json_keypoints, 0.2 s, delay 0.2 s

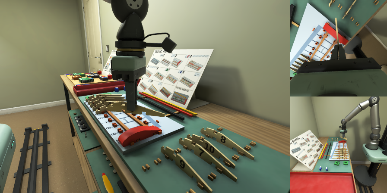R 430 -122 120, 0 -1 -100, -74 -68 1, 3. Camera 265 -420 250, 54 78 -30, 82 -57 1
{"arm": {"points": [430.5, -121.0, 239.8, 438.8, -114.0, 119.7, 421.8, -129.5, 119.9]}}

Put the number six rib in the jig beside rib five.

{"arm": {"points": [448.1, -13.7, 235.0, 450.9, -4.0, 115.0, 445.3, -23.2, 115.0]}}
